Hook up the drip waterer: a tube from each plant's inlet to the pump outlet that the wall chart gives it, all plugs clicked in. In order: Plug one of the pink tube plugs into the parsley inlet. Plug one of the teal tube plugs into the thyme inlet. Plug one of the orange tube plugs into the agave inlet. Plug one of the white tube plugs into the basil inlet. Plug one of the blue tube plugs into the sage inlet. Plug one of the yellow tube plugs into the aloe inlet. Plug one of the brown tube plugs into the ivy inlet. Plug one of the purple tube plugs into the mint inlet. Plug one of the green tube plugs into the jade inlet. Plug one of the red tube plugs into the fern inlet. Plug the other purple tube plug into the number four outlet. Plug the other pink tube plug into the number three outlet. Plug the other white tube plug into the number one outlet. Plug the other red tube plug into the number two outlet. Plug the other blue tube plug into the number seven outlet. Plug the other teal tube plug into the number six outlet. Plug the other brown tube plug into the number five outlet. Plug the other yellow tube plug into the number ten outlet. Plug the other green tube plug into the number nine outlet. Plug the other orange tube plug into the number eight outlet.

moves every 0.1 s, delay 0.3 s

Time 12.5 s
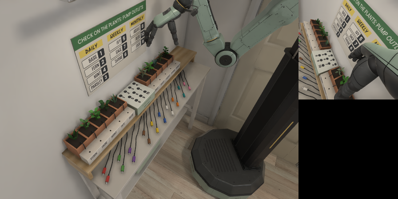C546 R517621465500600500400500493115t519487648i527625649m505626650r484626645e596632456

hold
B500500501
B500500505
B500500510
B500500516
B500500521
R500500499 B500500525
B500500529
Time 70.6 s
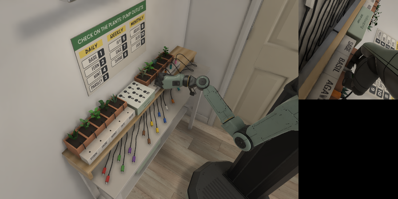C546 R516683476446516583416498446000t522542628i525567631m508554576r487552568e616692375

R499506500t502504498i501495497
R499503500t501500500i499500500
R500502500t501499500i500501500
Ri500501500
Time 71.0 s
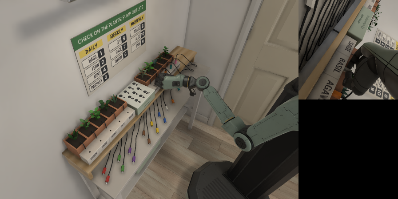C546 R516683475446515583416497446000t521542628i525567631m508554576r487552568e616692375

Rt500499500i500501500
R500501499t500497500i499503500
R502499497t500495500i499504500
R504498494t501498501i500502500m500499502r500499502
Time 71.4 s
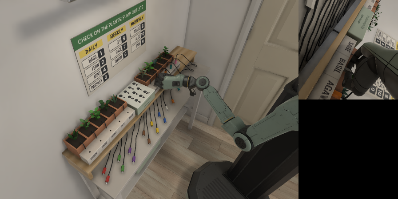C546 R516683475446515583416498446002t522540628i525569631m508554576r487552568e616692375

R507497489499501500500t500497501i499505500m500499507r500498506
R509496485498501499500t500495500i499507499m500498509r500497508
R509499481494501497500t500496500m500499508r500498508
R508503478488502496500t500499500i500503500m499500506
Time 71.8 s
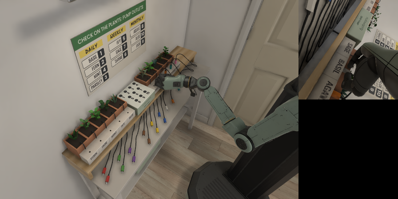C546 R517683474446516583416498446007t522537628i524572631m508553577r487551569e617692374

R506506477484504495500m499501504r500500503
R505510477481505493500m500501503r500500502
R503512477479505492500
R502513477478505492500
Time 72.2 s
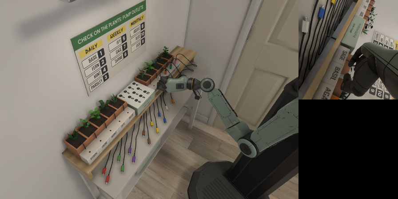C546 R521684465450529581414495449013t522534628i523579630m508552587r487548578e620693368

R501514478478505492500
R501515477477505492500
R500516477477505492500
R500516477477505492500
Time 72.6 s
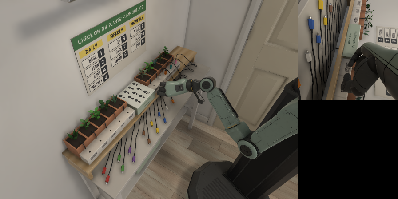C546 R523690454461559571410491458013t522534628i523579631m508553589r487548580e619694367

R500516478476505491500
R499517479477505491500
R499518480477505492500
R500519480477505492500
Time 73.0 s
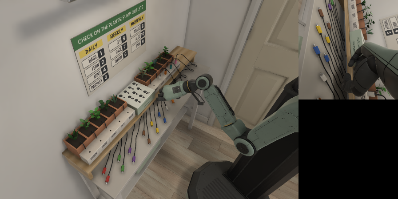C546 R524699443475584548405489469013t522534628i523579631m508553589r487548580e616693370

R499519481478505492500
R499520482478505492500
R499521485479505493500
R499519488482504494500
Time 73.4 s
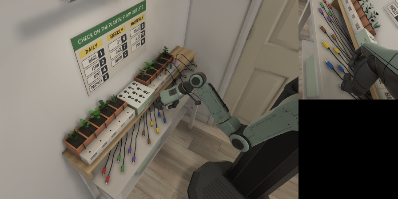C546 R525708432490598518402493480013t522534628i523579631m508553589r487548580e611691375

R500514492487503496500
R500509496493502497500
R500504498497501499500
R500501500499500500500
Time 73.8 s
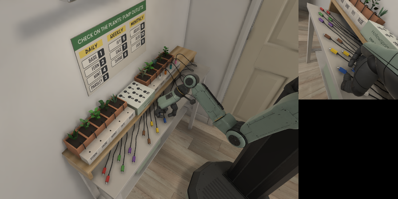C546 R525717425500599489401499488013t522534628i523579631m508553589r487548580e608689378

R500500500
hold
R500500500
R499502500
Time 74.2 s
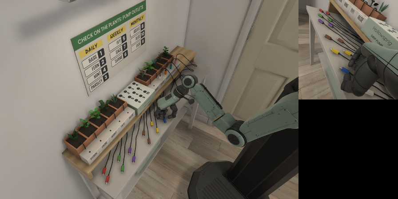C546 R525718424502599484401500490013t522534628i523579631m508553589r487548580e607689379

R498503500500499500500
R498506500500498500500
R498508500t500501500i500498500
R498508500t500505500i500495500
R499506500i500495500
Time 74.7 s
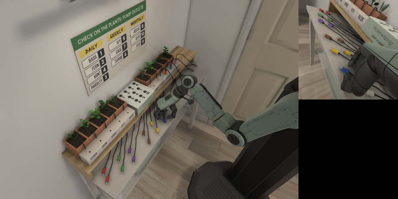C546 R524719424502599484401500489013t522534628i523579631m508553589r487548580e607689380

R500503500i500495500
R500502500i501495500
Rt500501500i501495500
Rt500502500i501495500
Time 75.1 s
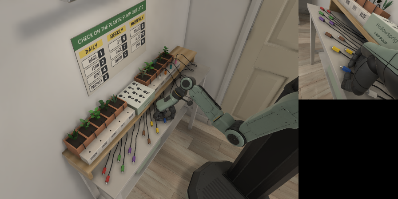C546 R524722424502599484401500488007t522538629i524575631m508553589r487548580e607689379

Rt500498500i500499500
R501501500500499500500t501505498i501494497m500500498r500500499
Rt502512494i502488493m500499496r500500496
R500500500t502518491i503484490
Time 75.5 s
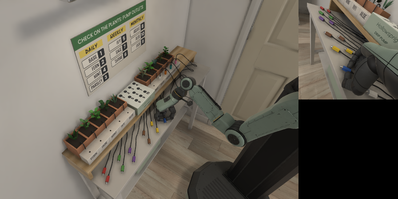C546 R523722424502599484401500488003t522539629i525570631m508553589r487548580e607689379

R500498500m500500496r500500496
R500495500t502518492i503484491m500500496r500500497
R500489500502499502500m500500496r500500497
R500483500505497504500m500500496r500500497
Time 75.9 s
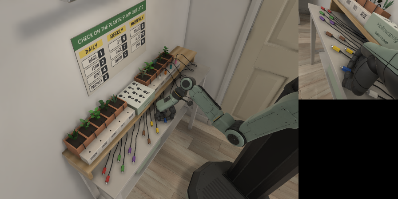C546 R524723424502599484401500487000t522541627i525567630m508552586r487548576e607689380

R502479500508494507500i503483490m500500496r500501497
R502475500511491510500
R501473502513490513500m500501497r500501497
R500473505515489514500
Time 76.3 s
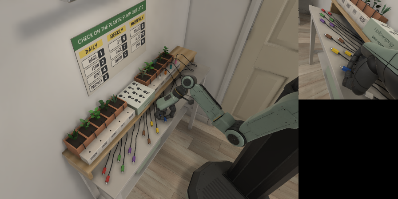C546 R523718424499599488401498485000t522542628i525568631m508552581r487549573e607689379

R500474507515489513500
R500475509515489513500t503516491i503483489m500501499r500502499
R499476512515488514500
R498477514515488514500
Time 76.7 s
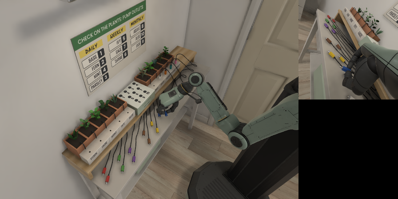C546 R523706426481598507406484469000t522542628i525567631m508553577r487550569e610690377

R498479515515489514500
R497481517515489514500
R497482519515489514500
R496484520515489514500
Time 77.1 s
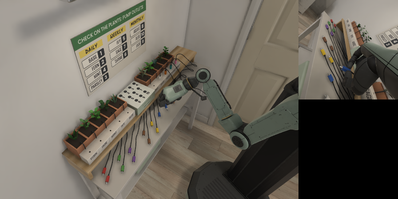C546 R522695432459588523418476448000t522542628i526567631m508554576r487552568e612691377

R494486521515489513500
R494487522515489513500
R493489522515489514500
R491491523515489514500
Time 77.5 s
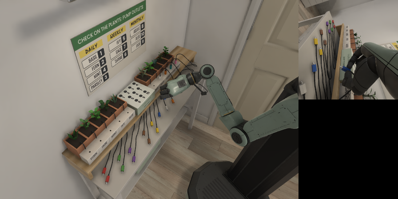C546 R519686440436570533435474429000t522542628i526567631m508554576r487552568e613690381

R489492523515490513500
R489494523514490513500
R487498520513490512500
R486500517512492510500
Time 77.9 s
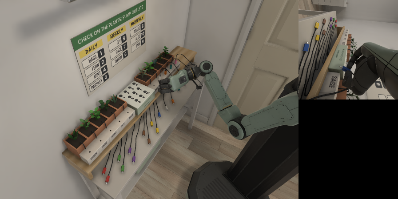C546 R515680450418547534453480414000t522542628i526567631m508554576r487552568e611687389

R489501512509494508500
R493501506506496505500t502518491i503481489r500500499
R497501502
R499500500501500500500
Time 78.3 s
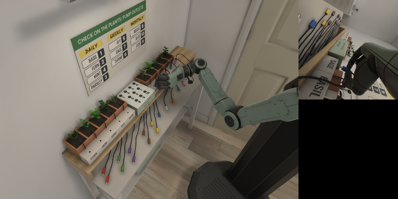C546 R509678459407524528470491405000t522542628i526567631m508554576r487552568e607682398

Rt503519490i504481488
hold
hold
R500501500
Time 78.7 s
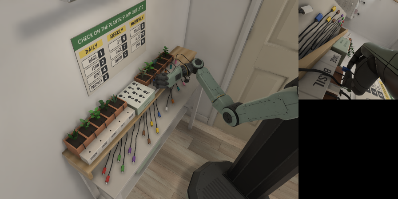C546 R507678461405518525473495404000t522542628i525567632m508554576r487552567e606680401

R501503501499500501500
R501505501
R500506500499500500500
R500507500499500500500
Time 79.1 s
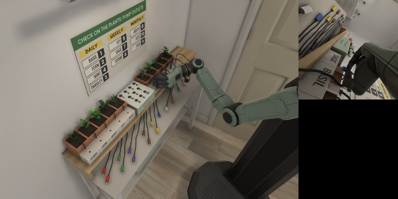C546 R507678461405518525473495404000t522542628i524567632m508554576r487552567e606680401

R500507500
R500506500
R500506500
R500506500
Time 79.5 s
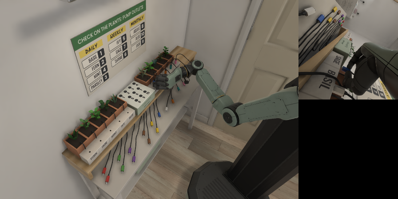C546 R507680461405518525473493404000t522542628i524567632m508554576r487552567e606680401

hold
hold
R500505501
R500506500501500499500
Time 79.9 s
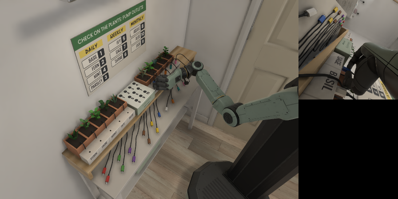C546 R507681461405517525473493404000t521542628i524567632m508554576r487552567e606680401

R500508500
R499509500
R499510501
R500511501
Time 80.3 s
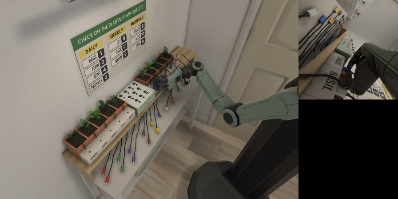C546 R507681461405517525473494404000t521542628i524567632m508554576r487552567e606680401

R500509501
R500508501
hold
hold
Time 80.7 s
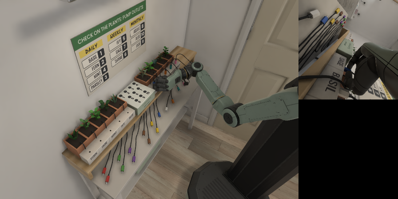C546 R507683461405517525473494404000t520543628i524567632m508554576r487552567e606680400

R500505501
R500502501
R500499501
R500496501
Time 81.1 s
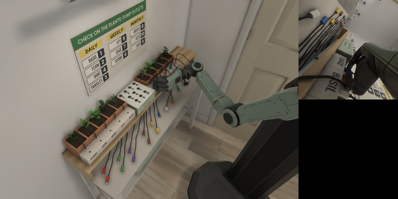C546 R507683461405518525473494404000t520543628i524567632m508554576r487552567e606680400

hold
hold
hold
R500501500
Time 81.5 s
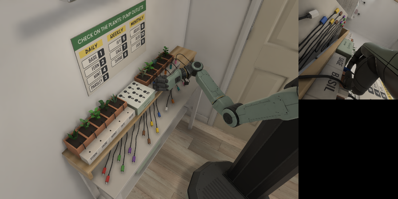C546 R507682461405519525473494404000t522542628i524567632m508554576r487552567e606681400

R500505500
R500507500
R500508500i504480487
R500505501t503514493i503486491m500499503r500499503
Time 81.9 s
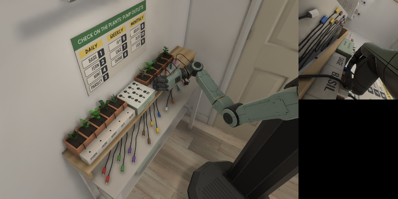C546 R507682461405518525473494404000t522542628i524567632m508554576r487552567e606680400

R500503501t503504498i501498496m500500507r500498506
R500502501t502497500i499506498m500499512r500497511
Rt501495501i498507499m500499509r500498510
R500501500i499506500m500499506
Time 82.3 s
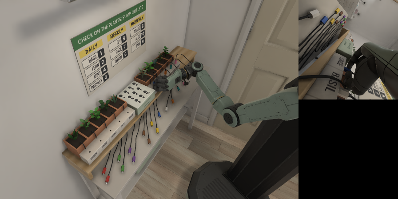C546 R507683461405518525473494404000t521543628i525567632m508553578r487551569e606680400

R501500499t500495501
R504499499i500501500
R507498498t501496500
R512497497499500499500t500492501i499504500
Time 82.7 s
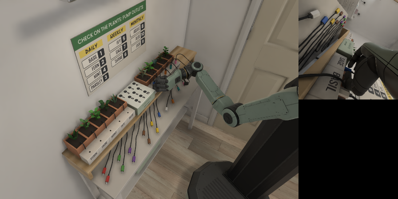C546 R507683461405518525473494404004t522540628i524575630m508552589r487548580e606680400

R516497494498501498500t500492501
R516500490495504496500t500493501i500503500
R513505485492506493500t500498500
R507509480489508490500t500502500
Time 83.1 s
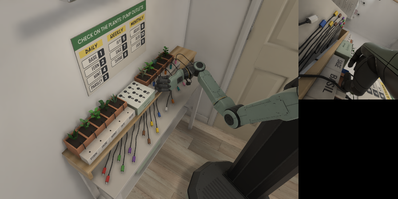C546 R511682460405520525473494404011t522535629i523577630m508552589r487548580e608682399

R503512476486511487500t500504500
R500513475484512486500
R499512475484511487500
R498512475484511487500
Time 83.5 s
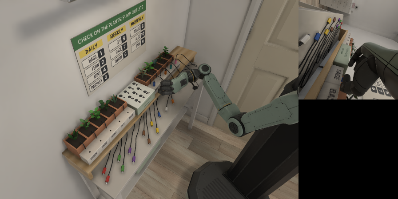C546 R516686453412536532461485409015t522532629i524579630m508552589r487548580e612686391

R498513475484511486500
R497513475484512486500
R497513475484512486500
R497514474484512486500
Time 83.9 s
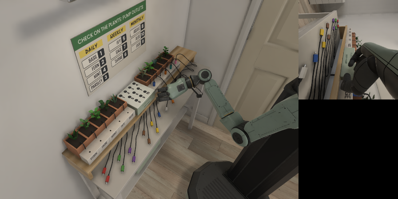C546 R516692442429561534441475423013t522534629i524579631m508552589r487548580e614690380

R496514475484512486500
R496514476483511486500
R496515477483511486500
R495515477484512486500
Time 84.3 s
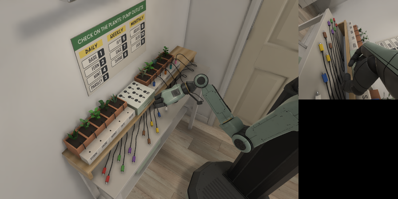C546 R515700430451582528422473443012t522534629i524579631m508552589r487548580e614692374

R495515478485512486500
R496516479484511486500
R496517480484511486500
R496518482485511487500
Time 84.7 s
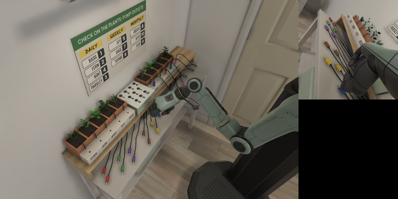C546 R514707419474596513409480464012t522534629i524579631m508552589r487548580e611692372

R496517485487510488500
R497513490491507492500
R499508495494504495500
R500504498
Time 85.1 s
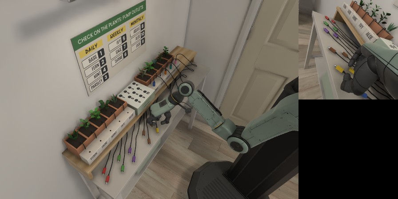C546 R514715410496600492401495484012t522534629i524579631m508552589r487548580e607691372

hold
hold
hold
R499501500500501500500
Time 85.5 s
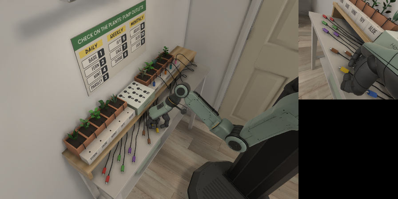C546 R513718407502599484401500489012t522534629i524579631m508552589r487548580e605690373

R498503499
R498506498500501500500
R499509498500501500500i500498500
R499508499500501500500t500503499i500495500
R499506500
